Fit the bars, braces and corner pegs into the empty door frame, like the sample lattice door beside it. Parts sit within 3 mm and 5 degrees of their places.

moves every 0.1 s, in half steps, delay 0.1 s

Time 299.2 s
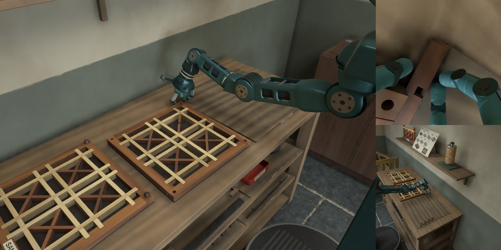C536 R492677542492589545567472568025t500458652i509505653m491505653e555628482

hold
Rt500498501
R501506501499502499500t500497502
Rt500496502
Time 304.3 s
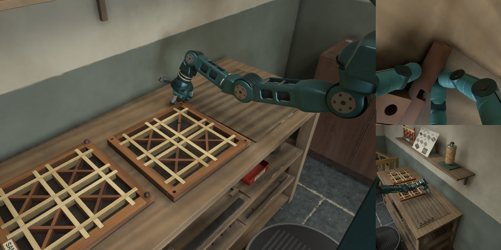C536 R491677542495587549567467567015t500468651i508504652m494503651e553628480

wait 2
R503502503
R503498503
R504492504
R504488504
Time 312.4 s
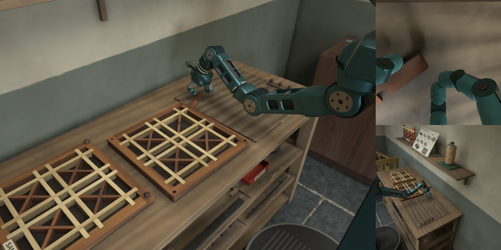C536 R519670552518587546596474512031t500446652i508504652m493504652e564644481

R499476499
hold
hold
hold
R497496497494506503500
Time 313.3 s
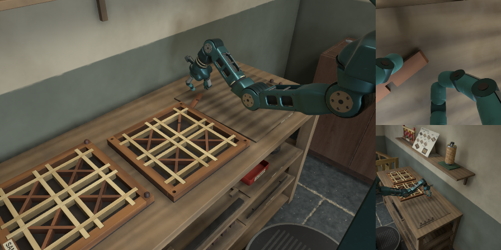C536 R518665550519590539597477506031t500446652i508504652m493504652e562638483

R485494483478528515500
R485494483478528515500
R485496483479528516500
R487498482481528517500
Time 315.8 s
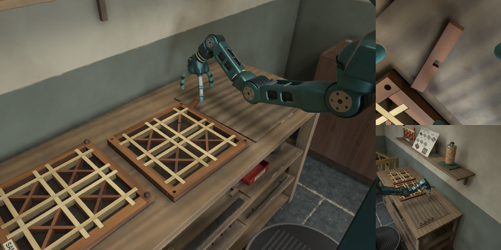C536 R510666541500600500593500463134t500428653i566538653m434538653e563634486

R500524500t500504500i490494500m509495500
R500524500t500504500i490494500m509495500
R500520500t500505500i489494500m510494500
Rt500506500i490494500m510494500
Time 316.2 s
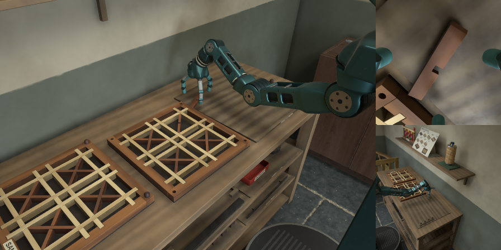C536 R510671541500600500593499463112t500434653i554531652m444532653e564636486

R500502500t500507500i489494500m510494500
Rt500508500i489494500m510494500
Rt500508500i490494497m510494499
Rt500508500i490494492m510494494
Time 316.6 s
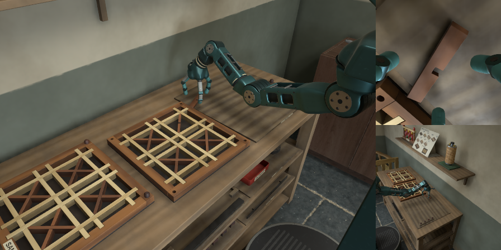C536 R510671541500600500593500463088t500442653i542524652m456525653e564637485

Rt500508500i490494488m510494490
Rt500509500i490494487m511494486
Rt500512494i496498493m504498493
Rt500512490i497498495m504498493
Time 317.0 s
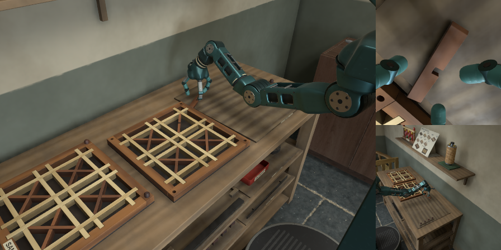C536 R510671541500600500593500463060t500453653i529517639m470517641e564637485

Rt500511487m502499497
Rt500509492i498499498
Rt500508499i492495496m508495495
Rt500499500i500500501m501500499
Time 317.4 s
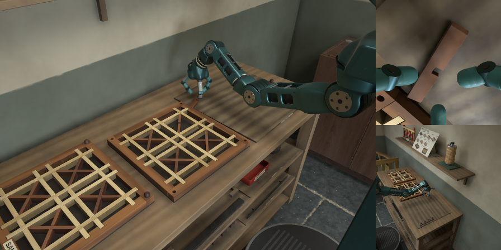C536 R510671541500600500593500463047t500467640i527515636m472516637e564637485

Rt500500496i501501501
Rt500501497i498499499m502499499
Rt500500498i502501500m498501501
Rt500501499
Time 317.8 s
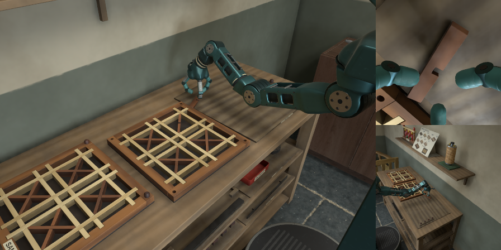C536 R510671541500600500593500463042t500469638i524514635m475514635e564637485

hold
hold
hold
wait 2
R500524500500502500500
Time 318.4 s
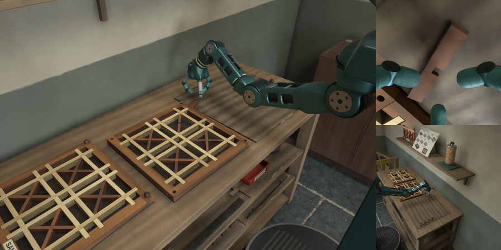C536 R510671541500600500593500463045t500469637i527515636m473516636e564637485

R500548500499502501500
R500552500
R501534501
R500522500
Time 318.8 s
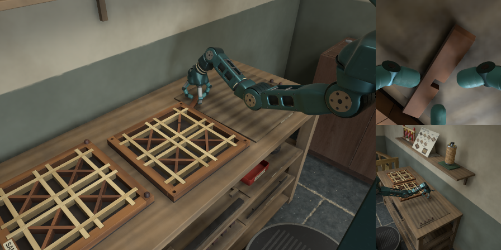C536 R510679541500600499593500462045t500469637i527515636m473516636e565640484

R500514500
R500506500
hold
hold
hold
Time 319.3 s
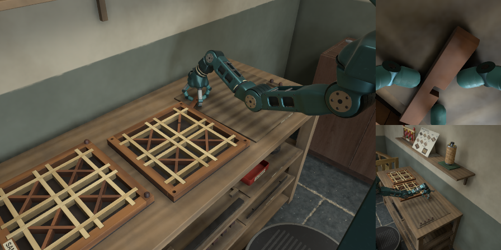C536 R510682541500600499593500463045t500469636i527515636m473516636e565641484

Rt500504500i498499500m502499500
R500502500t500509500i493496500m507496500
Rt500512500i490494500m510494500
Rt500510500i490494500m510494500
Rt500498499i500500499m501500499
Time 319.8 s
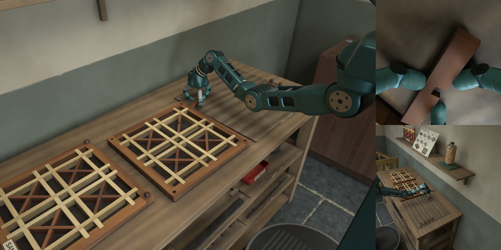C536 R510682541499600499593500463033t500476637i521512637m478512637e565641484

Rt500501496i497498496m504498496
Rt500505494i493496493m507496493
Rt500507496i492495495
Rt500509497i492495496m507495496
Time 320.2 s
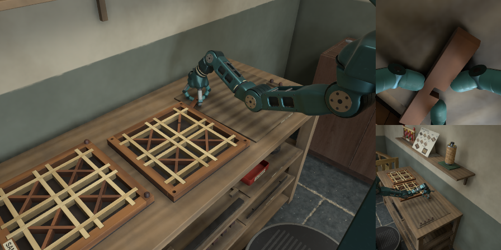C536 R510682541500600499593500462030t500475635i519511634m481511634e566641484

Rt500508497m508496496
hold
hold
hold
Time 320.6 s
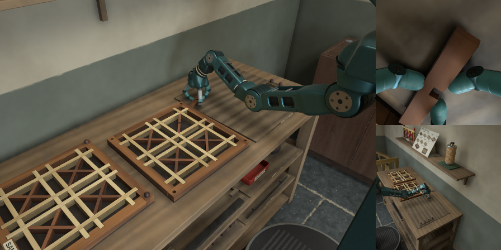C536 R510682541500600499593500462027t500475636i517510634m483510634e566641484

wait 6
R500502500
hold
R500504500
hold
hold
R500496500
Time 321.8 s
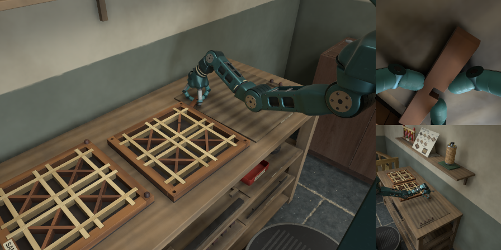C536 R510682541499600499593500463027t500475636i517510634m483510634e566641484

R500488500
R500480500
R500472500
R500460500
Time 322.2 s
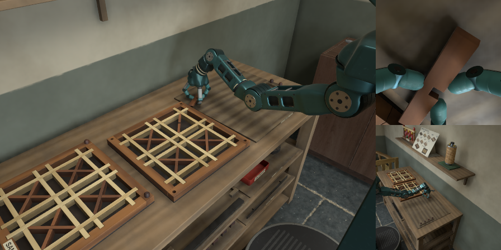C536 R510679541500600499593500463027t500474636i517510634m483510634e565640484

R500450500
R500452500
R500462500
R500478500
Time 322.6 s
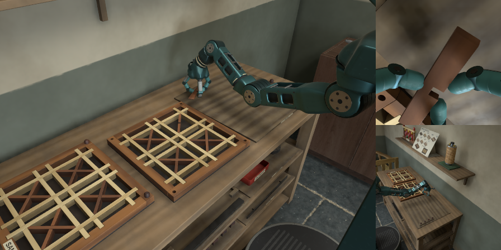C536 R510670541500600499593500462027t500474636i517510634m483510634e564637486

hold
hold
hold
R500500500
R500494500
